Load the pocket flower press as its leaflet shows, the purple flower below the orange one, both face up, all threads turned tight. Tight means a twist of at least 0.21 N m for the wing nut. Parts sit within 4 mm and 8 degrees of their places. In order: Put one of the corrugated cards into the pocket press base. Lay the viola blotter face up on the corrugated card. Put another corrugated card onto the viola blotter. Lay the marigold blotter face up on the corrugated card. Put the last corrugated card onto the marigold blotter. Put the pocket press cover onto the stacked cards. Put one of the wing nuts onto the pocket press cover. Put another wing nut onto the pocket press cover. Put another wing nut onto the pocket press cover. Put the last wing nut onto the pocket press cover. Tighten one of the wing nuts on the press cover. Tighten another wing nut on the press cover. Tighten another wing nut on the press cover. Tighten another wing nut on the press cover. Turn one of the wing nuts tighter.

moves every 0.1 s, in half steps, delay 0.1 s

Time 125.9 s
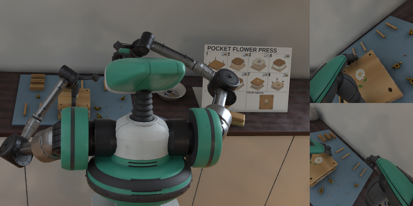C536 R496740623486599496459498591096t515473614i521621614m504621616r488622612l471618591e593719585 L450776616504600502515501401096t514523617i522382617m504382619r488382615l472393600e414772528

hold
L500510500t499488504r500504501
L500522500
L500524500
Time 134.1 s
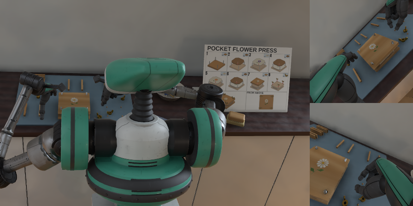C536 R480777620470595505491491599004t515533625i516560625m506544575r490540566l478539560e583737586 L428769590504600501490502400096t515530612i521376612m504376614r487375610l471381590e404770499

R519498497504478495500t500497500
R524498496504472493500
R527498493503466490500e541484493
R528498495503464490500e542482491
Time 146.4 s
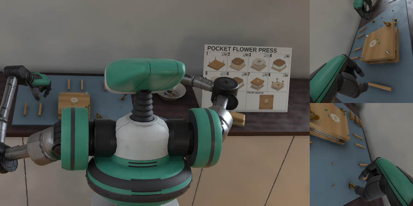C536 R500777642507596529414491551008t515531624i515562625m507543574r490540566l479539559e596727584 L417774614494597523429512431007t515469624i516438625m506457574r490460566l478461560e403766514

L479508540512534509500
L479508540512534509500
L479508540512534509500
R500500500 L479508538510532509500
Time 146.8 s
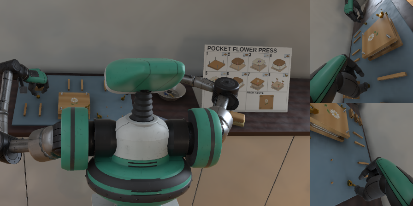C536 R501777642508595530414492551008t515531624i515562625m507543574r490540566l479539559e597727584 L411777624495594534411512455007t515469624i516438625m506457574r490460566l478461560e406763526

L483506531508526508500
L488504522507518506500
L495500511503510503500
hold
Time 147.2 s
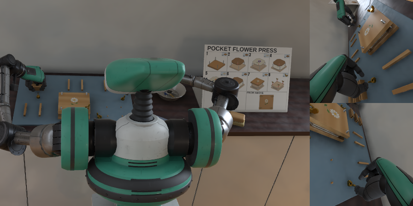C536 R501778643508595529414492551008t515531624i515562625m507543574r490540566l479539559e597727584 L408778631497592540404509472007t515469624i516438625m506457574r490460566l478461560e408760533

hold
hold
R502512507
R505524514
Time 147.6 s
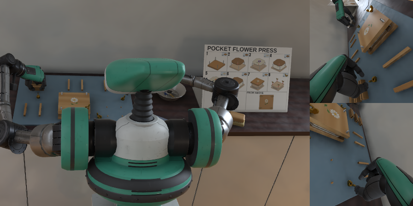C536 R501778643508595530414492551008t515531624i515562625m507543574r490540566l479539559e597727584 L408778631497592540404509473007t515469624i516438625m506457574r490460566l478461560e408760533

R505528514
R506524510
R504522507
R502520507e498502499
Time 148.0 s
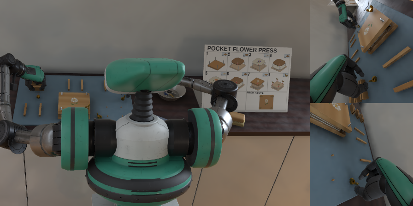C536 R502784646508595529414492551008t515531624i515562625m507543574r490540566l479539559e596730584 L408778631497592540404509473007t515469624i516438625m506457574r490460566l478461560e408760533

R501514502
hold
hold
R500498500t500503500i500498500
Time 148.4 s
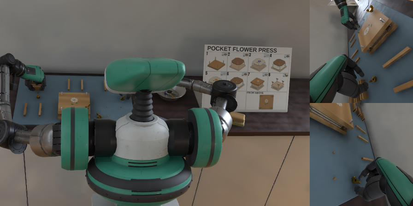C536 R502786646508595529414492551008t515531624i515562625m507543574r490540566l479539559e596730584 L408778631497592540404509472007t515469624i516438625m506457574r490460566l478461560e408760533

Rt500505500i500496500
Rt500505500
Rt500505500i500496500
Rt500505500i500496500
Rt500505500i500496500
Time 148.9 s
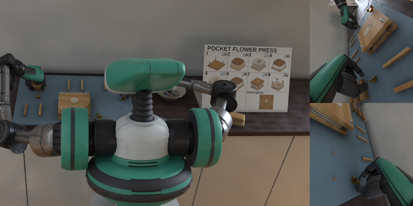C536 R502786646508595529414492551000t515536624i516558625m507543574r490540566l479539559e596730584 L408778631497592540404509472007t515469624i516438625m506457574r490460566l478461560e408760533

Rt500505500i501496500
Rt500504500i501495500
Rt501504498i501496498
Rt501510496i501490496m500500497r500500498l500500498
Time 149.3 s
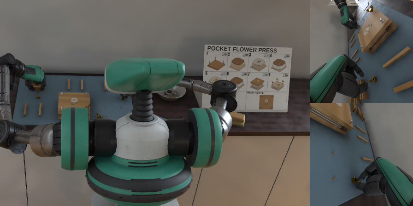C536 R502786646508595529414492551000t515540625i516555626m507543574r490540566l479539559e596730584 L408778631497592540404509472007t515469624i516438625m506457574r490460566l478461560e408760533

Rt502516493i502486493r500500497
Rm500500497r500500497l501500497
Ri503486494m500500497r500500497
Rt502514495m500500497r500500497l501501498
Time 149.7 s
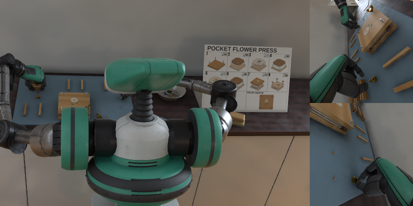C536 R502786646508595529414492551000t515542624i516554625m507543571r490540563l479539557e596730584 L408778631497592540404509472007t515469624i516438625m506457574r490460566l478461560e408760533

Rm500500497r500500497l500500498
Ri501485494m500500497r500500497l500500498
hold
R500496500m500500497r500501497l500501498
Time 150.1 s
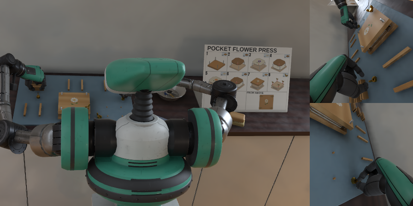C536 R502786646508595529414492551000t515542624i517554625m507543567r490540560l479540554e596730584 L408778631497592540404509472007t515469624i516438625m506457574r490460566l478461560e408760533

R498482499
R494466498499498502500
R474460491497498503500t503514494m500501498r499501499l500501499
R450462484493500504500
